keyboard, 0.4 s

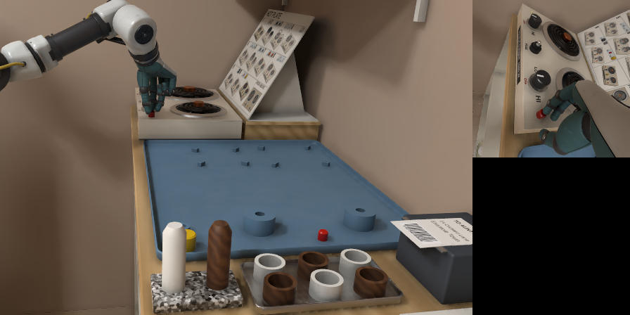R -190 276 1176, 0 100 1, 30 -1 95, 21, tips 15 29 125, 24 67 127, 6 64 126, -10 40 65, -22 39 59. Base. Camera 369, 2 32 95, 100 -6 0

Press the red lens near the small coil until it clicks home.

> a2 r6 w11 z10 thumb 0 -5 0 index -1 -1 -2 middle 0 6 0
